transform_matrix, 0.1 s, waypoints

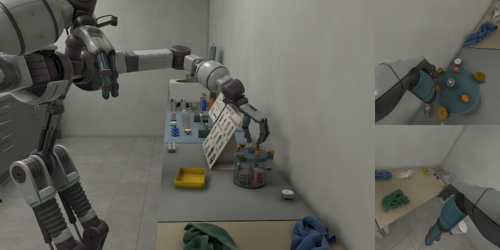R 460 -387 1298, -1 1 -100, 75 -66 -1, 119, tips 21 -14 152, 30 130 154, 6 130 155. L 811 299 995, 2 0 -100, -98 18 -2, 25, tips 21 -36 153, 34 -80 154, 9 -81 154. Base. Camera 953 -1176 1417, -29 93 -24, 95 30 1
right matrix: 0.665 0.747 -0.006 0.460 0.747 -0.665 0.006 -0.387 0.001 -0.008 -1.000 1.298; gripper: 0.119; thumb: 0.021 -0.014 0.152; index: 0.030 0.130 0.154; middle: 0.006 0.130 0.155
left matrix: -0.181 -0.983 0.024 0.811 -0.984 0.181 -0.002 0.299 -0.002 -0.024 -1.000 0.995; gripper: 0.025; thumb: 0.021 -0.036 0.153; index: 0.034 -0.080 0.154; middle: 0.009 -0.081 0.154
base: 0.000 0.000 0.000

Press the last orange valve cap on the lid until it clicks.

right matrix: 0.663 0.748 -0.006 0.460 0.748 -0.663 0.006 -0.387 0.000 -0.008 -1.000 1.298
left matrix: -0.183 -0.983 0.025 0.805 -0.983 0.183 0.000 0.294 -0.005 -0.025 -1.000 0.986; middle: 0.009 -0.081 0.155
base: 0.000 -0.001 0.001
